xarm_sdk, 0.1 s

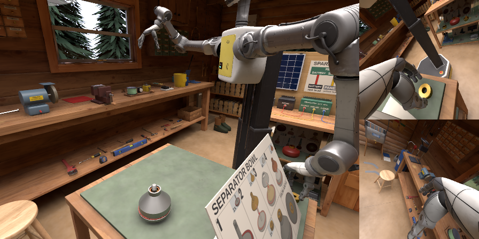R 564 -300 569, 1 0 -100, 100 0 1, 104, tips 9 -10 133, 25 112 135, 7 113 135, -11 113 131. L 11 571 54, -1 0 -100, -4 100 0, 52, tips 13 -17 134, 25 -85 135, 6 -85 135, -11 -85 131. Base. Camera 521 1078 525, -12 -94 -33, -99 12 2
right.set_servo_cartesian([564.4, -299.6, 569.3, 179.7, 0.1, 90.0])
right.set_gripper_position(850)
right.move_thumb(8.8, -10.0, 133.1)
right.move_index(24.9, 112.2, 134.9)
right.move_middle(6.5, 112.7, 135.3)
right.move_ring(-11.4, 113.1, 131.3)
left.set_servo_cartesian([11.1, 571.1, 54.3, 179.9, -0.3, -177.7])
left.set_gripper_position(427)
left.move_thumb(13.0, -16.6, 134.1)
left.move_index(25.0, -84.9, 135.4)
left.move_middle(6.2, -84.9, 135.2)
left.move_ring(-10.9, -85.2, 130.9)
base.move(0.0, 0.0, 0.0)

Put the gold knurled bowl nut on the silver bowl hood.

right.set_servo_cartesian([564.5, -299.2, 569.4, 179.7, 0.1, 90.0])
left.set_servo_cartesian([11.2, 571.7, 39.5, 179.7, 0.1, -177.7])
left.move_thumb(13.0, -16.0, 134.1)
left.move_index(25.0, -84.8, 135.4)
left.move_middle(6.1, -85.1, 135.7)
left.move_ring(-10.9, -85.3, 130.9)
